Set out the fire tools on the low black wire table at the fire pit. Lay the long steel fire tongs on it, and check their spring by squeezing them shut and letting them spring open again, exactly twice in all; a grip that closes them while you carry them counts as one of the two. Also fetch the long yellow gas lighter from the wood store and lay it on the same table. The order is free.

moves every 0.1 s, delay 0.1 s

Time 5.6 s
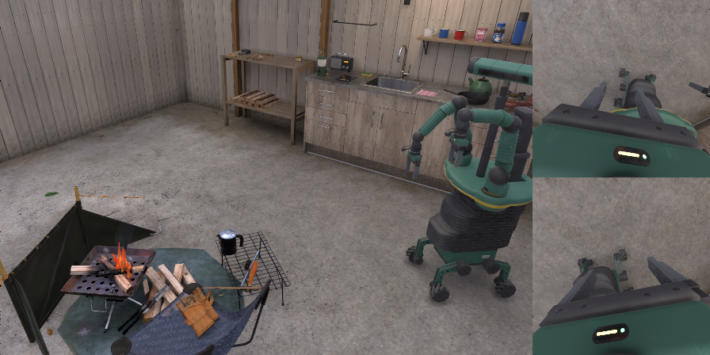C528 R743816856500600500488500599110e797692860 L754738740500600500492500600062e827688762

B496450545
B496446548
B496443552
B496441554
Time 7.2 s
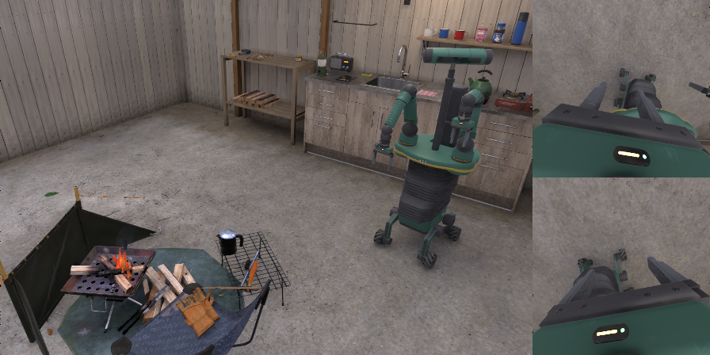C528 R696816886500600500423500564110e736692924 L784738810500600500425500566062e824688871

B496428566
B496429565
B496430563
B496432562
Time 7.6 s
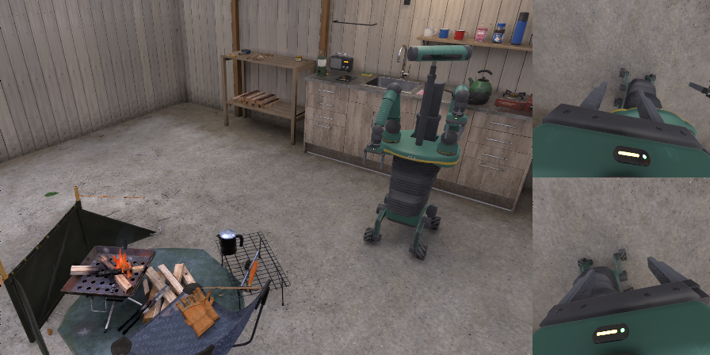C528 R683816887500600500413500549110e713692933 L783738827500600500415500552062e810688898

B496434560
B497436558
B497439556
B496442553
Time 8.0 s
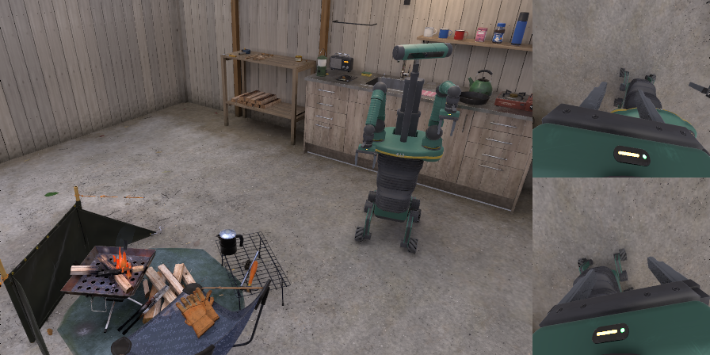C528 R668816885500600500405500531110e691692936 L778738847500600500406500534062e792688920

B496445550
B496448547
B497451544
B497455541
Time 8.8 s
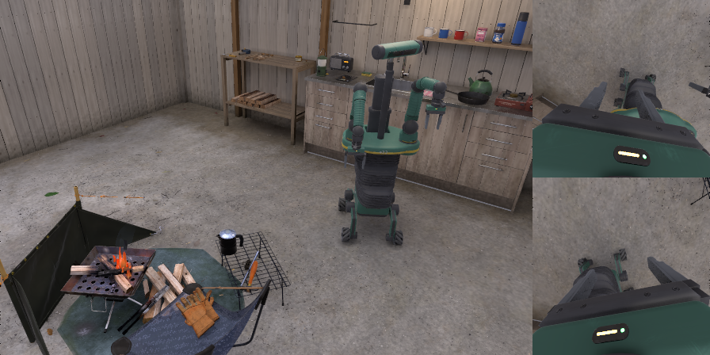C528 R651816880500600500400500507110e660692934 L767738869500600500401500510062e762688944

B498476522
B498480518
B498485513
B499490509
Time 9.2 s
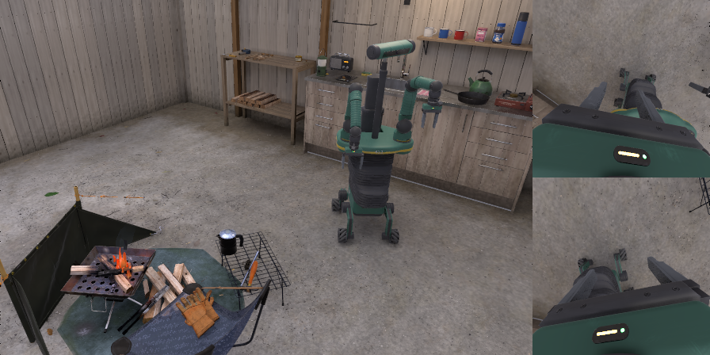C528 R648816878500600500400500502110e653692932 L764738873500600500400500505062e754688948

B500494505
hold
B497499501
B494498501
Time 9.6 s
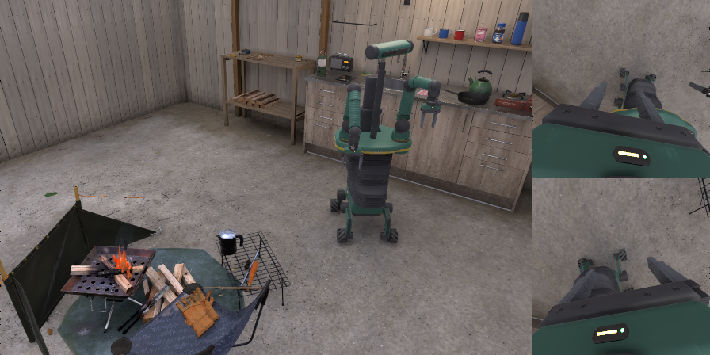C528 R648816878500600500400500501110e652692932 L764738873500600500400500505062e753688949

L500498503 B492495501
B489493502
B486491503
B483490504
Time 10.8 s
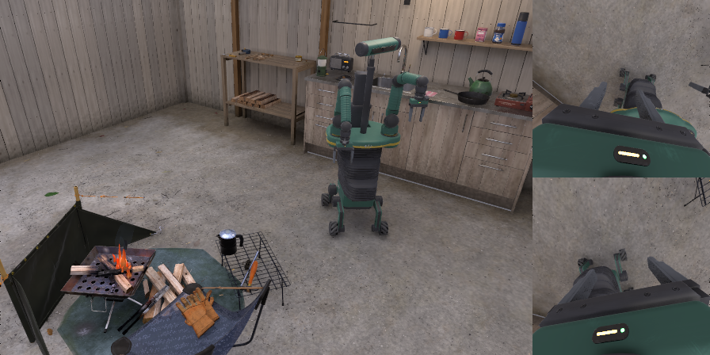C528 R635816905500600500400500497110e636692959 L751738905500600500400500501062e737688980

B459476508
B457475509
B455474509
B453473510
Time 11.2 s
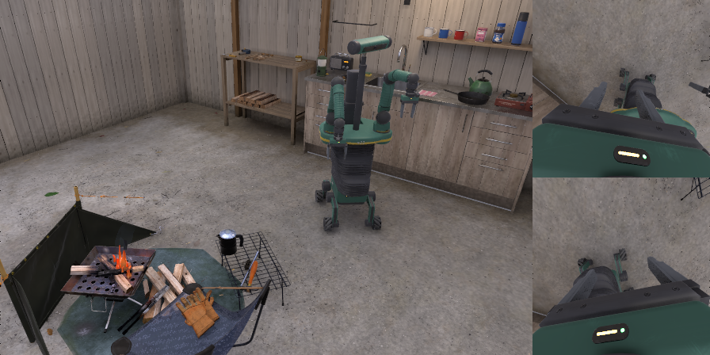C528 R626816922500600500400500495110e626692976 L742738926500600500400500498062e725688999

B452471510
B450470510
B447469510
B445468511
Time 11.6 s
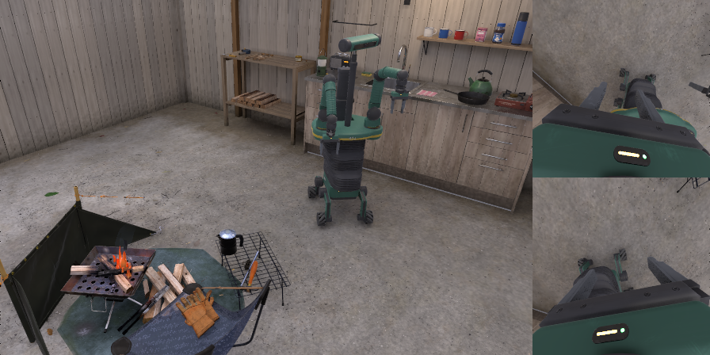C528 R614816942500600500400500491110e612692996 L730738949500600500400500495062e711688999

B445467512
B443466512
B441465512
B440465512
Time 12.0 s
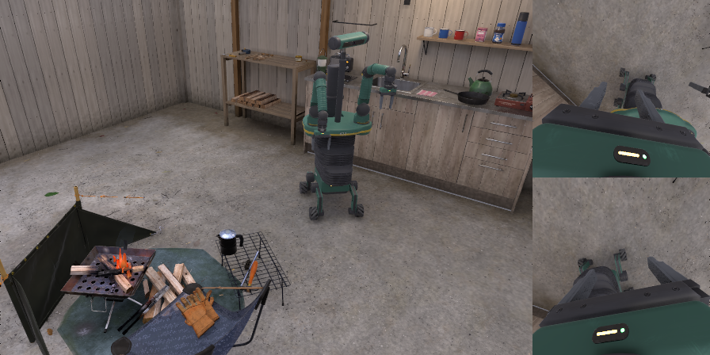C528 R600816964500600500401500488110e597692999 L716738975500600500400500491062e695688999

B440464512
B439463512
B437463513
B436463513
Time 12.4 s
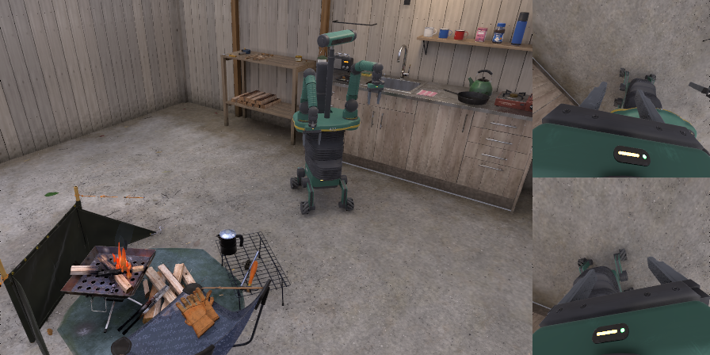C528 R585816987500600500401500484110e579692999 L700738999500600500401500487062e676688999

B436462513
B436462513
B436462513
B435461513
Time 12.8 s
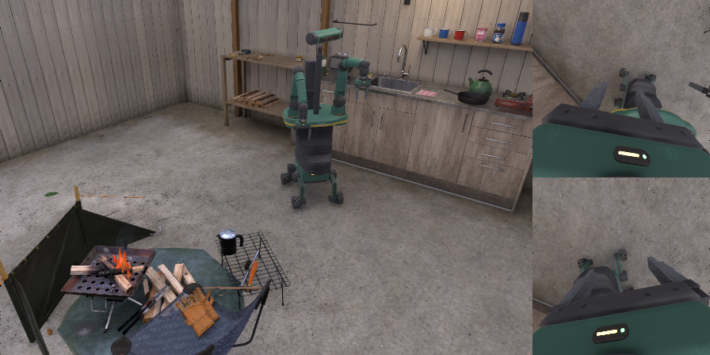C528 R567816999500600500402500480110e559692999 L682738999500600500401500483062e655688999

B435461514
B435462514
B435462513
B436462513
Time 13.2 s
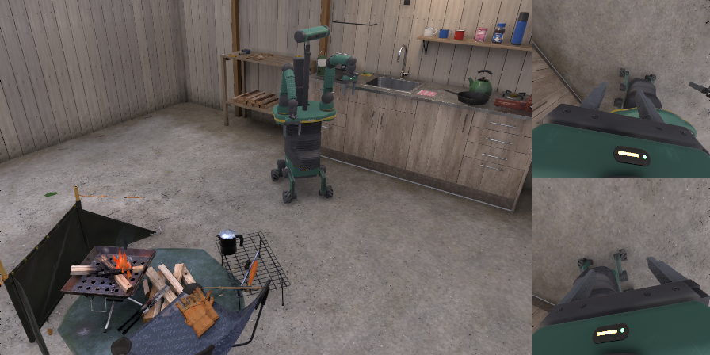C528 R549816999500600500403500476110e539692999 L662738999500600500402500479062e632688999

B436462513
B437462513
B437463513
B438463512
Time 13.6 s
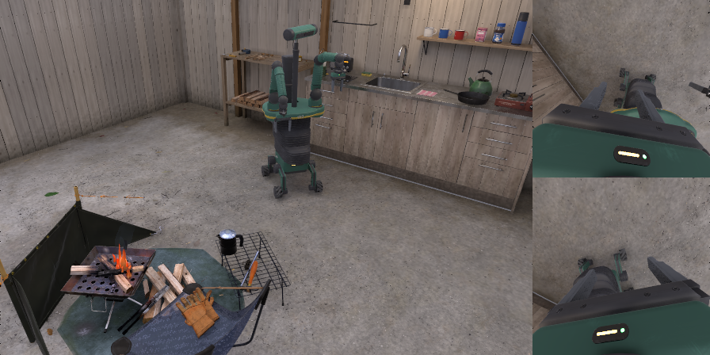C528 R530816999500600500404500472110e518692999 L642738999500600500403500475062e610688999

B439464512
B441465512
B442466512
B443466512
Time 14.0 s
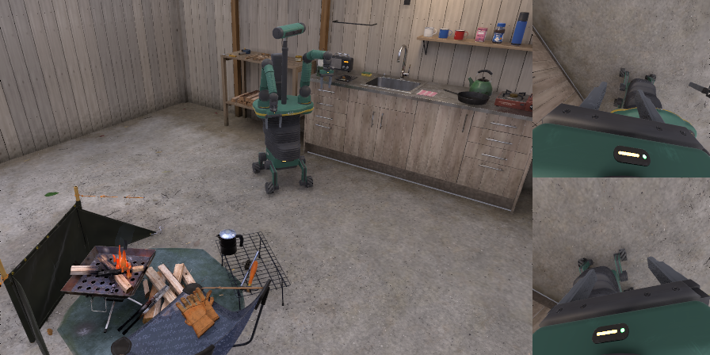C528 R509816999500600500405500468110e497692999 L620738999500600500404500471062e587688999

B444467512
B446468511
B447469510
B449470510
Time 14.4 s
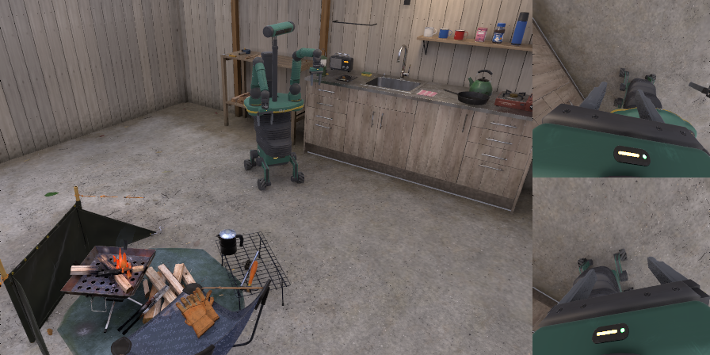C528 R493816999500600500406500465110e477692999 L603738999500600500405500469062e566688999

B451471510
B453472510
B455473509
B458475509
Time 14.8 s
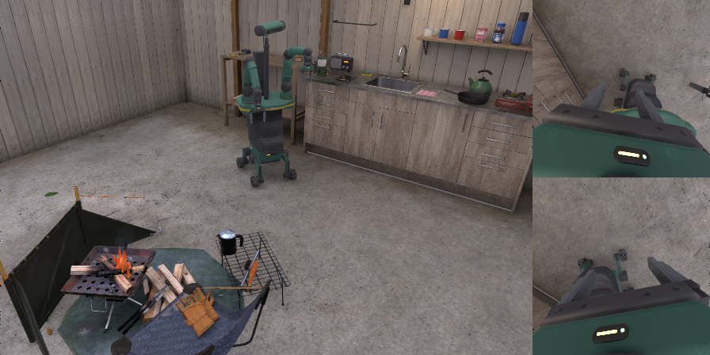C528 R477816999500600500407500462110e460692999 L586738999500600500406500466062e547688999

B460477508
B462478508
B464479507
B467480507
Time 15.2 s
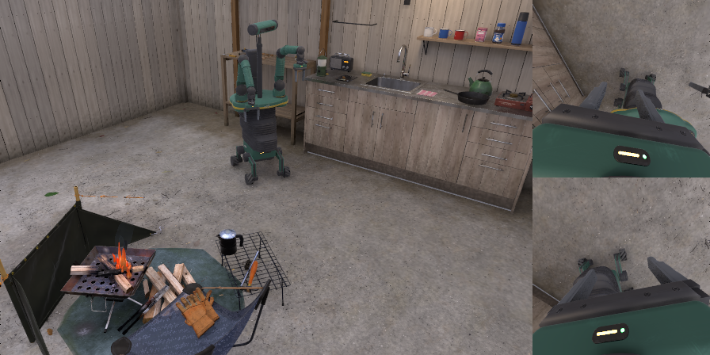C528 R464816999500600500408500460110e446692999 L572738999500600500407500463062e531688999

B469482506
B472484506
B475485505
B477487505
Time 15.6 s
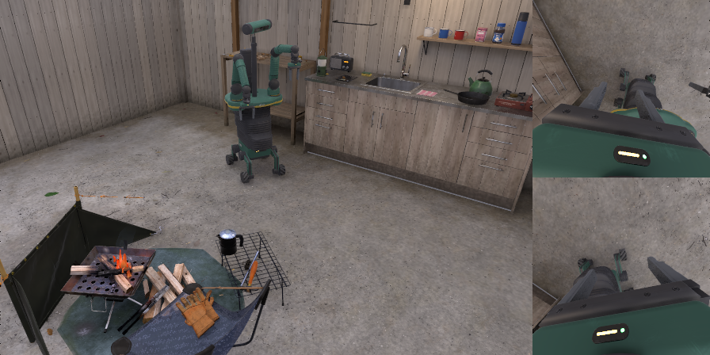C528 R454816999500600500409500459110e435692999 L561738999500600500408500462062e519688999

B480488504
B483490503
B486492503
B488494502
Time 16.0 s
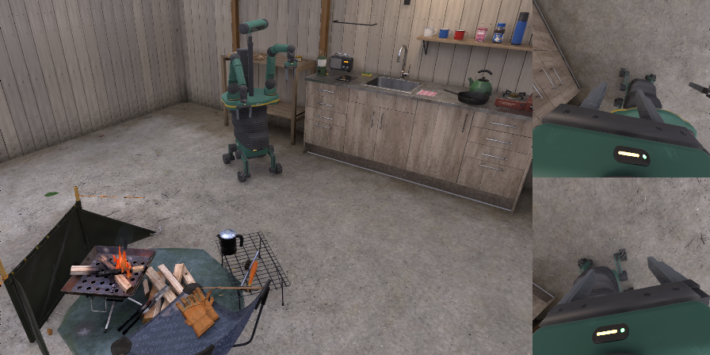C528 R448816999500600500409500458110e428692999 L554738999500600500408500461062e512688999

B491495502
B495497501
B498498500
hold
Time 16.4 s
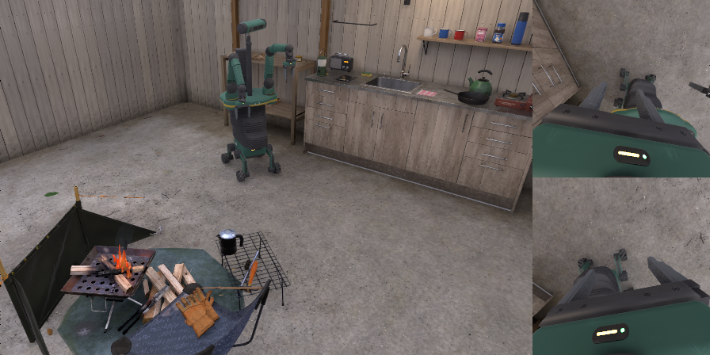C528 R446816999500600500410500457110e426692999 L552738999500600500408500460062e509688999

hold
hold
hold
B499500500
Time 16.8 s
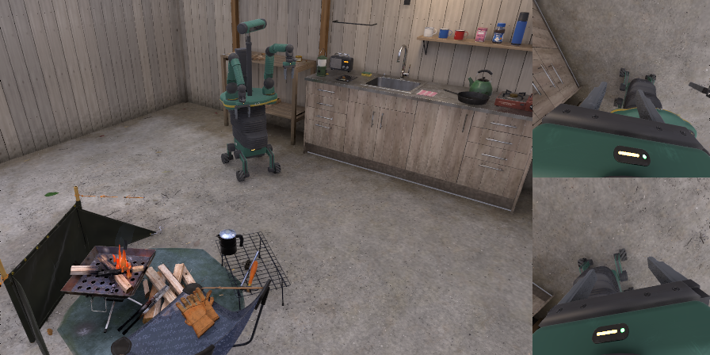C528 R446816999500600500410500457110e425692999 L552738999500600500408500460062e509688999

B495500501
B490500503
B486500504
B482500505
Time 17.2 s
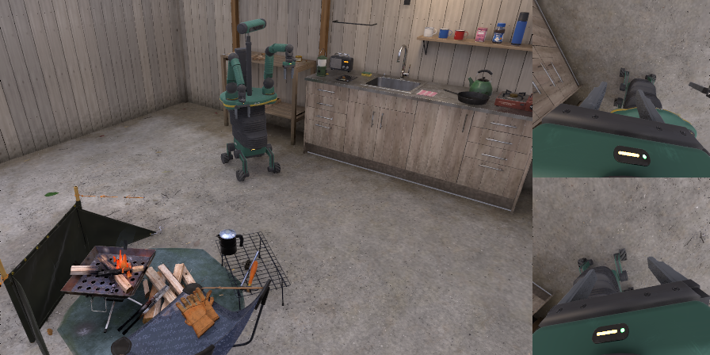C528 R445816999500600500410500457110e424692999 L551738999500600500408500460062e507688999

B477500506
B473499507
B469499508
B465499509
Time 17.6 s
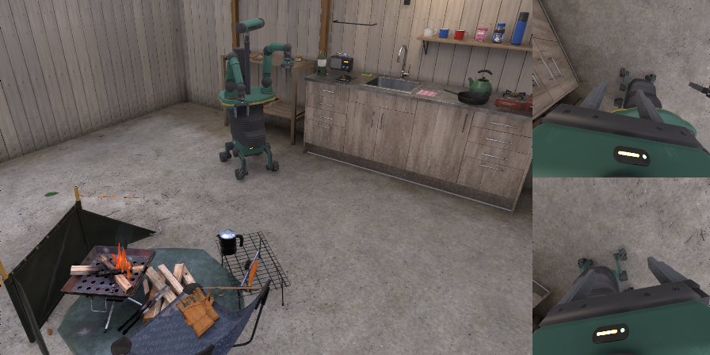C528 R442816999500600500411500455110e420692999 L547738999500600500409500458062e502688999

B461500510
B457500512
B454499513
B451499513
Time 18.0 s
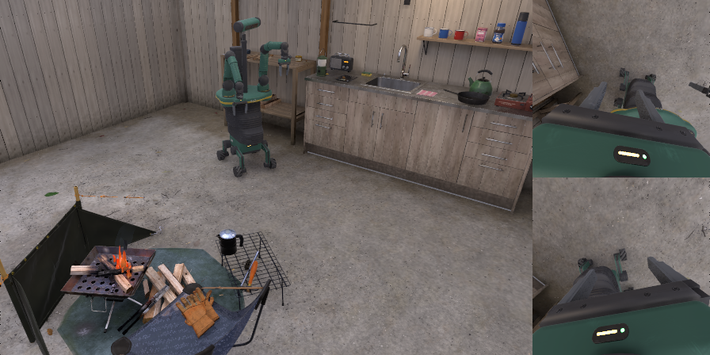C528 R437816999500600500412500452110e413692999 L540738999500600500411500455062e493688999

B447499514
B444499515
B441498516
B439498516
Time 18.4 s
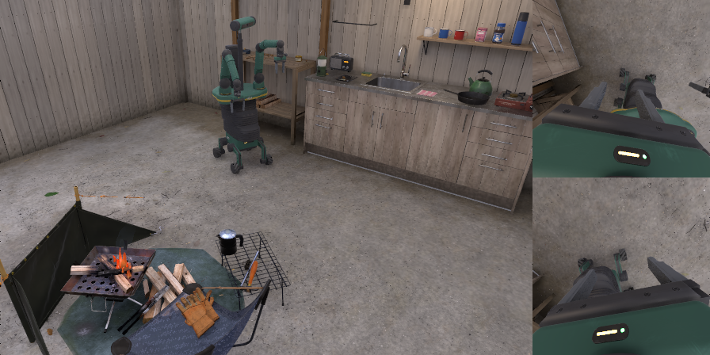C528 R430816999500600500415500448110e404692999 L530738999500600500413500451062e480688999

B436499517
B434499517
B432499518
B430498519
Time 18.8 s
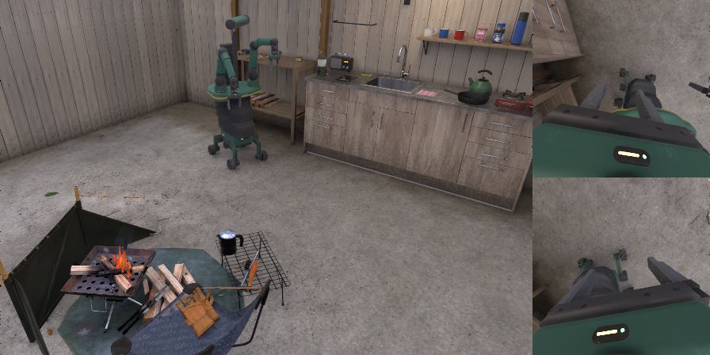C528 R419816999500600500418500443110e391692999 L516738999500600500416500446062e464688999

B429498519
B428498519
B427498519
B426498520
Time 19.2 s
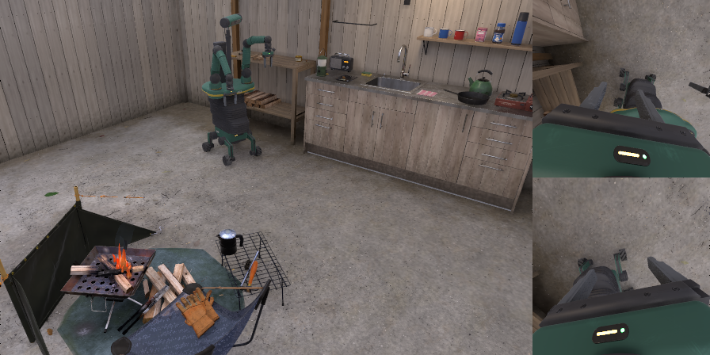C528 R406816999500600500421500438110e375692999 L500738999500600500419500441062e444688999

B426498520
B426498520
B426498520
B426498520
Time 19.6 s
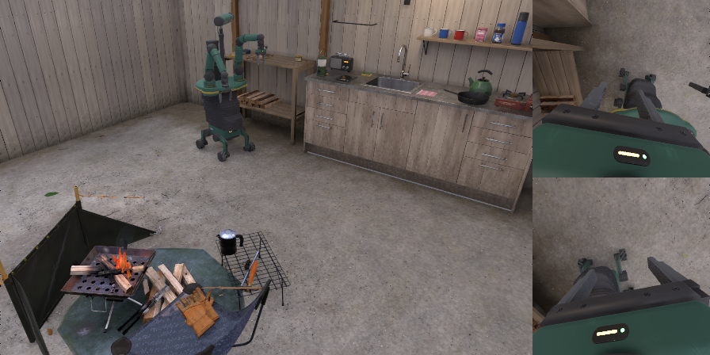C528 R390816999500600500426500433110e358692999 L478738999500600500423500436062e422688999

B427498519
B428499519
B429499519
B431498518
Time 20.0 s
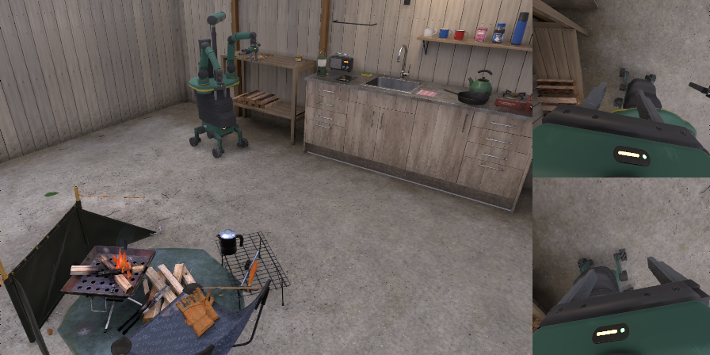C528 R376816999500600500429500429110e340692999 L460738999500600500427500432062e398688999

B432498518
B434498518
B437499517
B439499516
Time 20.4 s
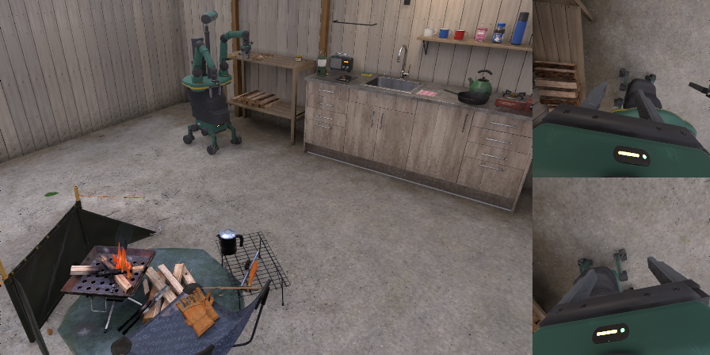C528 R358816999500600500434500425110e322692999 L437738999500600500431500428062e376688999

B441499515
B445499515
B448499514
B451499513
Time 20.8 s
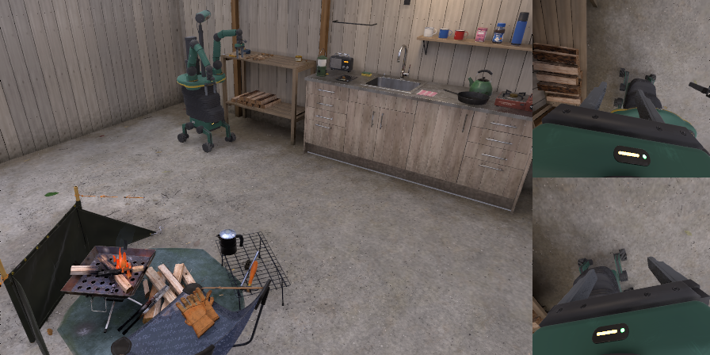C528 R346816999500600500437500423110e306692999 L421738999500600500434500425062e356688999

B454499512
B458499511
B462499510
B466499510
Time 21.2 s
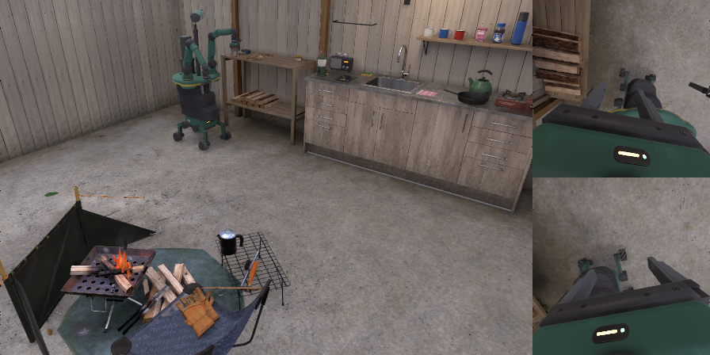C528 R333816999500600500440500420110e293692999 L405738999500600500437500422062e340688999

B470500509
B474500507
B478500505
B482500505
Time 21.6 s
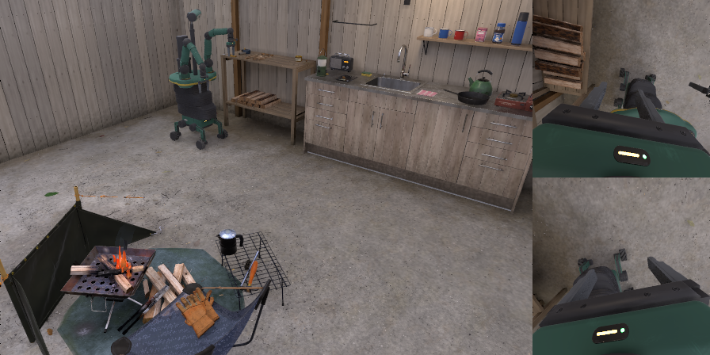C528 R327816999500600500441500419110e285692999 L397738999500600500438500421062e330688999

B486500504
B491499502
B496499501
hold
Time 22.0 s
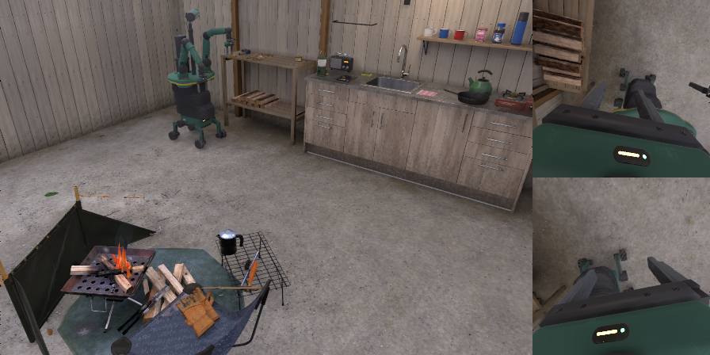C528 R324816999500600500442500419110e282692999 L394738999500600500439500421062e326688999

hold
hold
hold
hold
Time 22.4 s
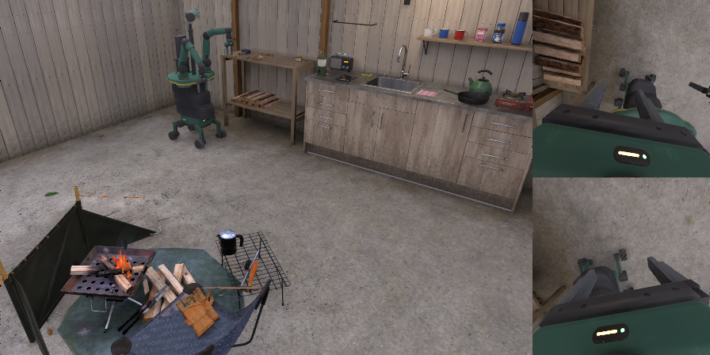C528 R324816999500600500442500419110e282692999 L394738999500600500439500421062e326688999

hold
L501498514
L503496529
L505494546
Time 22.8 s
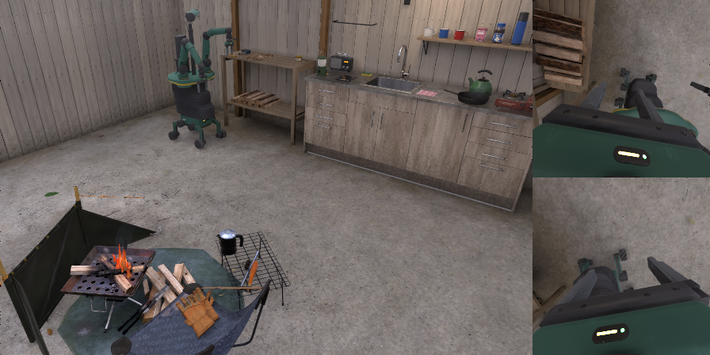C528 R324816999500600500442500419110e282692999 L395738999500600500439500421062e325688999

L506494557
L507494564500501500500
L507494566
L505496566
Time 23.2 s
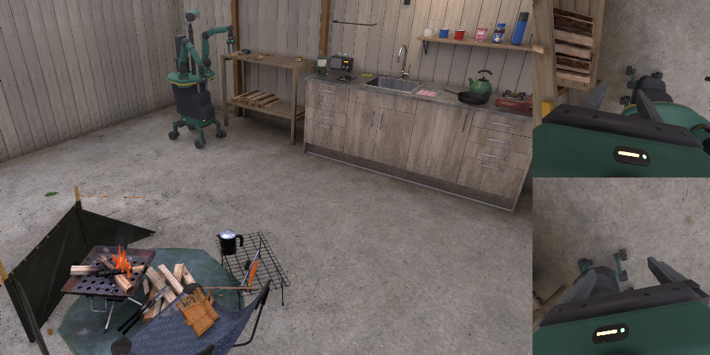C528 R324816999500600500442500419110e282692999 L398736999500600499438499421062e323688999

L503498566
L501499567501500499500
L499501567
L496504567
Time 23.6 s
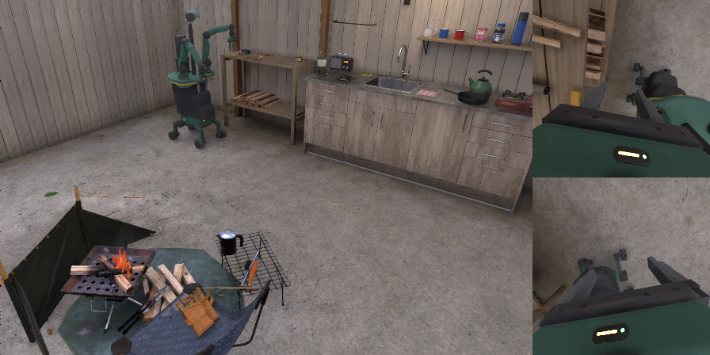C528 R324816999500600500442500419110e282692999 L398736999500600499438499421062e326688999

L494506566501501500500
L492508565
L491509565
L491509563
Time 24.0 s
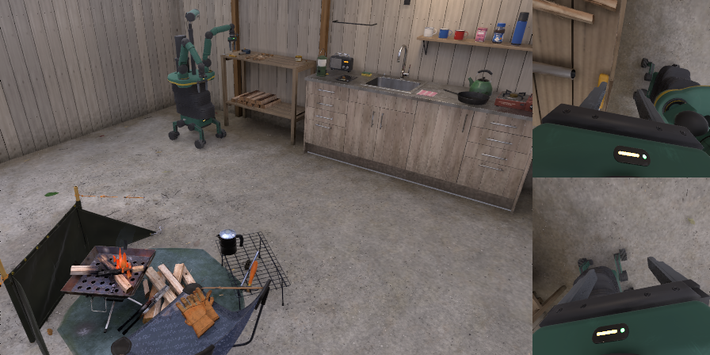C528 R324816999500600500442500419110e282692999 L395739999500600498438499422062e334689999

L491508558
L493506544
L495503528
L497500513
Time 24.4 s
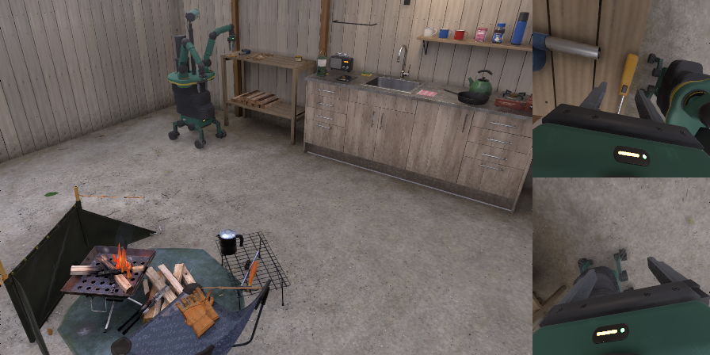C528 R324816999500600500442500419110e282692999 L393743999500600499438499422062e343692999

hold
hold
hold
hold
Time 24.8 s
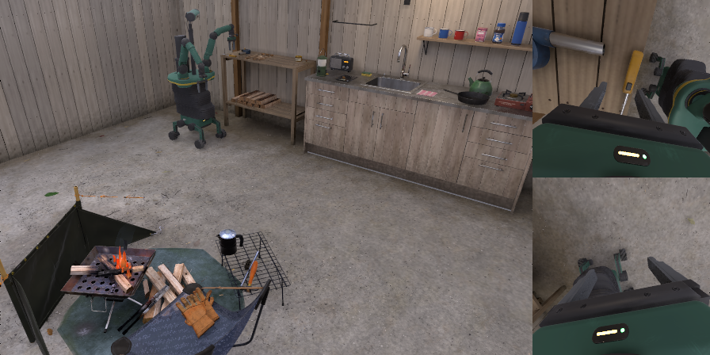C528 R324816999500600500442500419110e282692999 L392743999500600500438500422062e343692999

hold
hold
hold
hold
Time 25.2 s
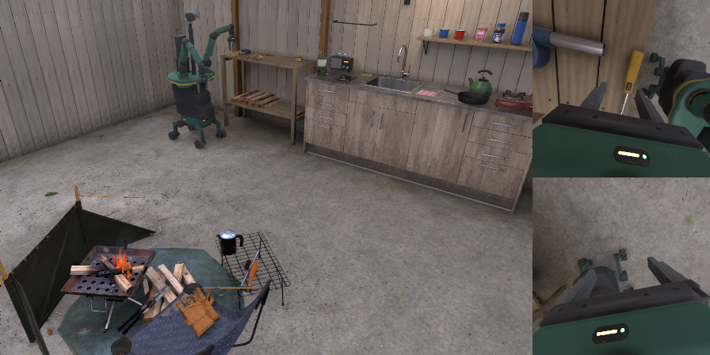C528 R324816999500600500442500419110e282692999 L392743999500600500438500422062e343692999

L501505491500501500485
L504513483
L506518478501501499500
L505521479501501499500
